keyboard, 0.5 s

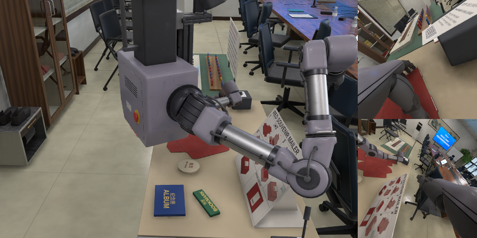R 417 433 906, -2 100 -2, 31 3 95, 30, tips 55 104 74, 30 143 97, 5 153 102, -20 145 97, -45 123 84. L 239 883 1726, -4 100 -1, 44 1 -90, 96, tips 14 30 112, 28 -122 113, 5 -124 113, -18 -120 113, -42 -113 95. Base. Camera 1664, 1 47 88, 100 -1 0

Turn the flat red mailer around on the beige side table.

L> a54 w37 q15 thumb 1 -1 1
